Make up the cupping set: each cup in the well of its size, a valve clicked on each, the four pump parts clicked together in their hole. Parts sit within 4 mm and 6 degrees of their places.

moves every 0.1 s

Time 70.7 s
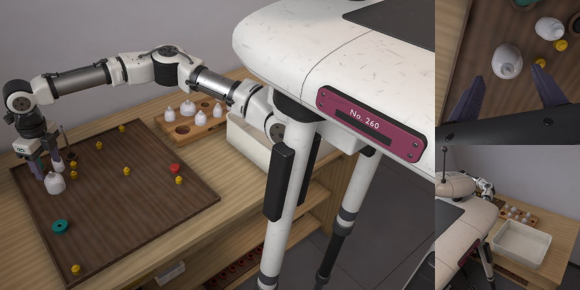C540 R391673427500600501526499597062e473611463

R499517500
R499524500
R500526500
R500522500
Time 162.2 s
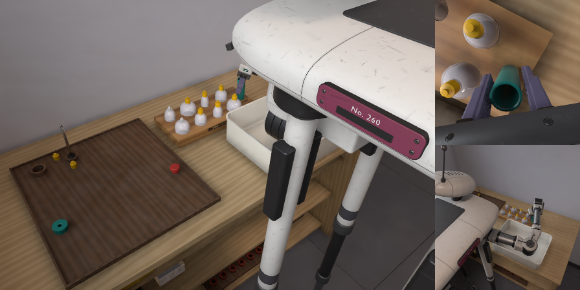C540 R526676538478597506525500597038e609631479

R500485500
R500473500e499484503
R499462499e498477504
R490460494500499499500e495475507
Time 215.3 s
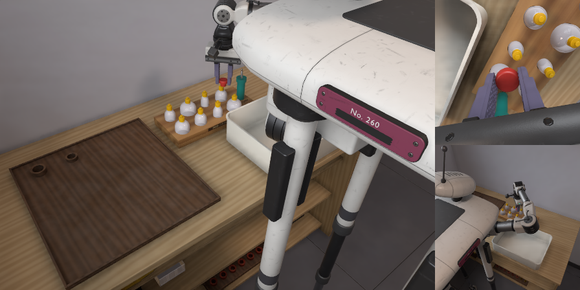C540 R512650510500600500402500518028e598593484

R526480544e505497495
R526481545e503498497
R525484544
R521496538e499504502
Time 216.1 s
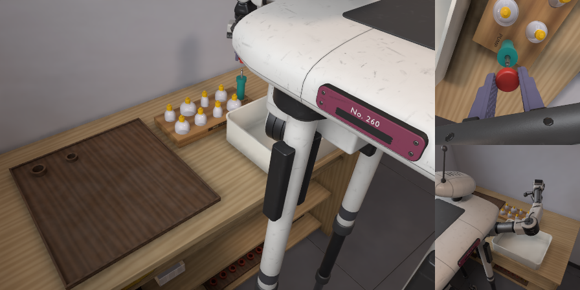C540 R528646538501600500402501518028e599596484

hold
hold
hold
R500505499
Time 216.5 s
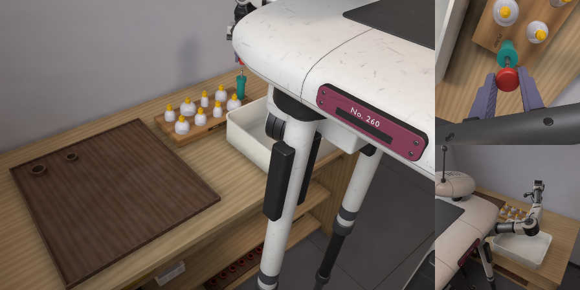C540 R528647538501600500402501518028e599596484

R500510499
R500512500
R500510500
R500509500
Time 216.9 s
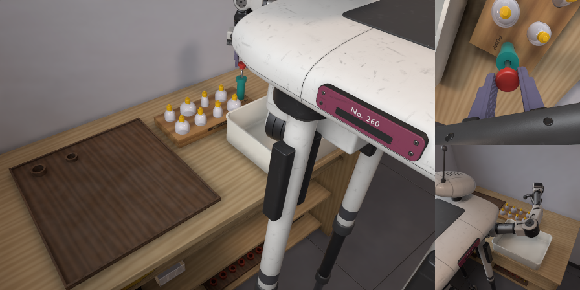C540 R528652538501600500402501518028e600599484

R500509500
R500509500
R500509500e500501500
R500511500
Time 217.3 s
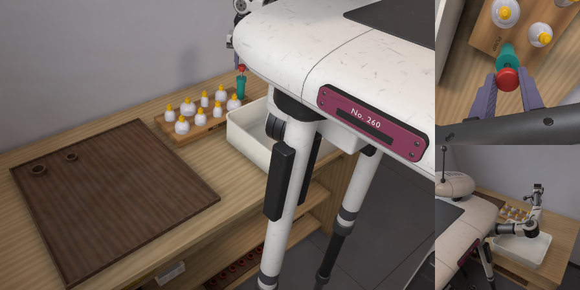C540 R528654538501600501402501518028e600600484

R500514500
hold
R500512501
R500505501
R500497500
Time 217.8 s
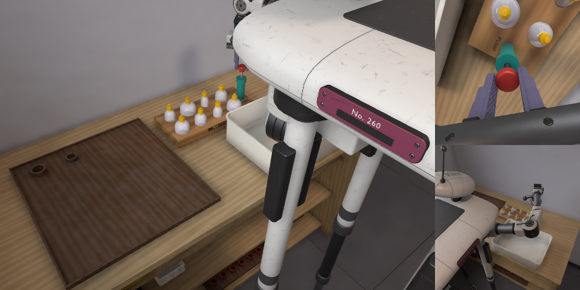C540 R528654538501600500402501518028e600600484

R500489500
R500482500e498489498
R500483499
R500488500
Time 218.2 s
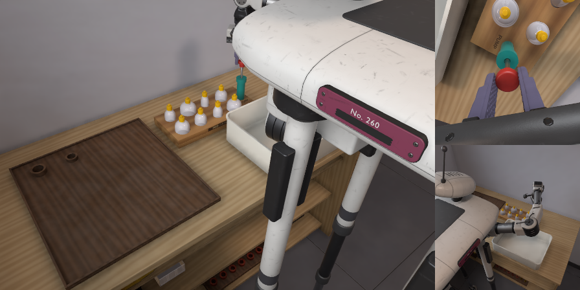C540 R528649538501600500402501518028e600597484

R500494500
hold
R500499500
hold
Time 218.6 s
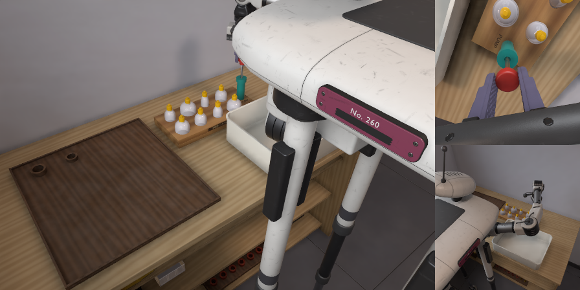C540 R528647538501600500402501518028e599596484

R500500500
hold
R500505500
R500512500
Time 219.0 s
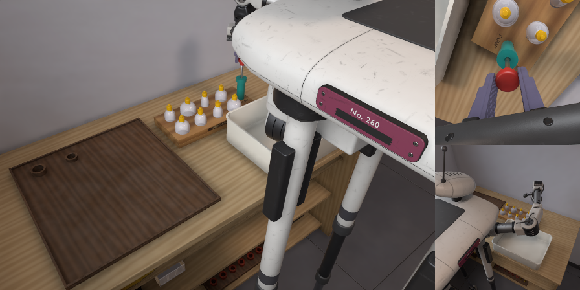C540 R528649538501600500402501518028e599596484

R500515500
R500514500
R500510500
R500506500
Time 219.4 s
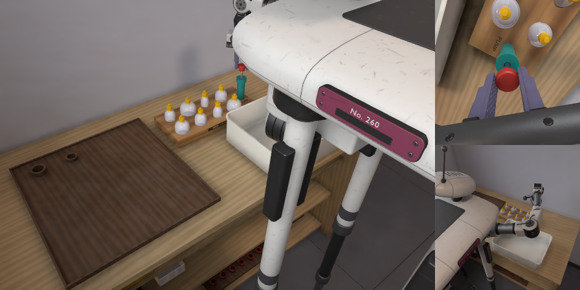C540 R528654538501600500402501518028e600600484

R500503500500500500510
Re500497499
R500501500
hold
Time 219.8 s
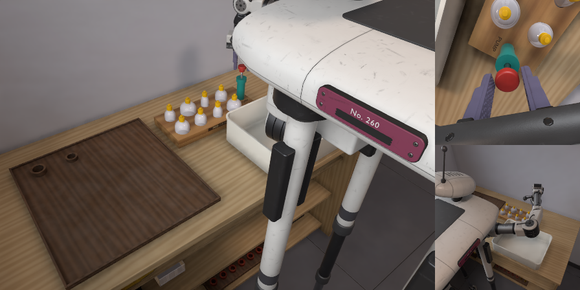C540 R528655538501600500402501518038e600599484

hold
hold
R500496500
R500489500
R500480499
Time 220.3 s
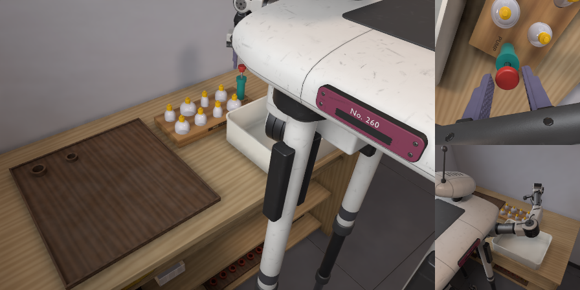C540 R528652538501600500402501518038e600599484

R500472499e498486497
R501466494500500500540e499482494
R502462486500500500540e503480490
R504464477500500500540e507481486
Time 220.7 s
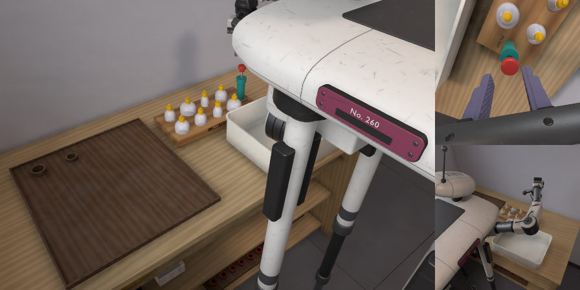C540 R528638535501600500402501518038e600592482

R506469470500500500540e512484483
R506478466499500500540e514489482
R506486467499500500540e514492483
R505492473500500500532e512495486
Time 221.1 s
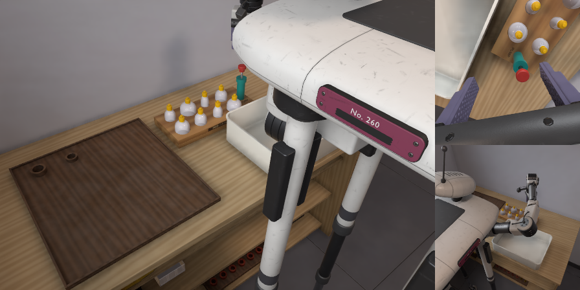C540 R531628521501600500402501518089e606586474

R503497481e508498491
R502500489499500500500e504500495
hold
hold
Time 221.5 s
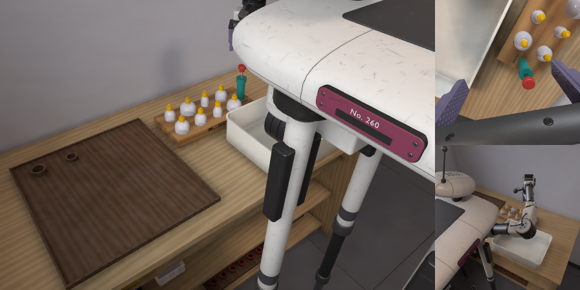C540 R532627516501600500402501518110e608585471

hold
hold
hold
hold
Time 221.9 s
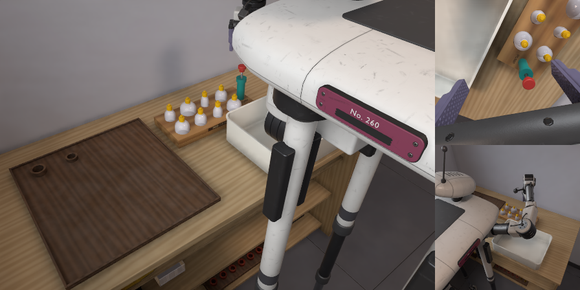C540 R532627516501600500402501518110e608585471

hold
hold
hold
hold
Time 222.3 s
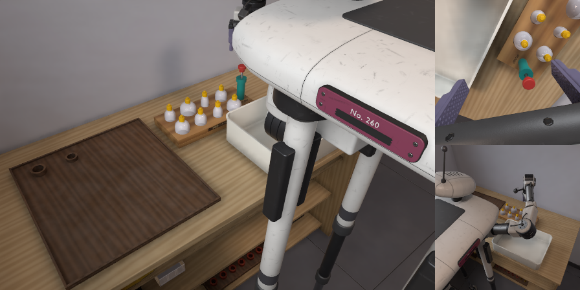C540 R532627516501600500402501518110e608585471

done
